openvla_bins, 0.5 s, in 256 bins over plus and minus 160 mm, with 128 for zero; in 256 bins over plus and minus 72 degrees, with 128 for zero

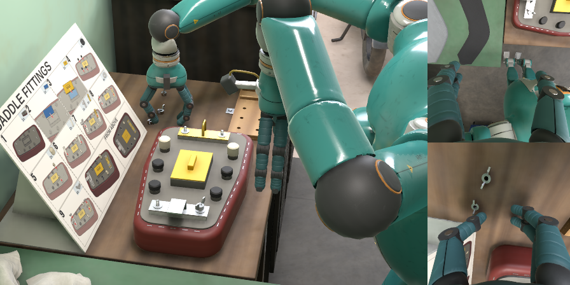R -108 -59 1677, -1 83 56, 100 -3 6, 42, tips 0 -30 145, 12 29 147, -12 28 146. L 92 17 1091, -1 83 56, 18 -55 82, 126, tips 0 75 145, 12 -74 147, -12 -74 147. Base. Camera 912, 1 -83 -56

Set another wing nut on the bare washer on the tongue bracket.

110 130 133 128 128 128 85 128 128 128 128 128 128 128 128 128 128 128 128 128 128 128 255 128 128 128 128 128 128 128 128 128 128 128 128
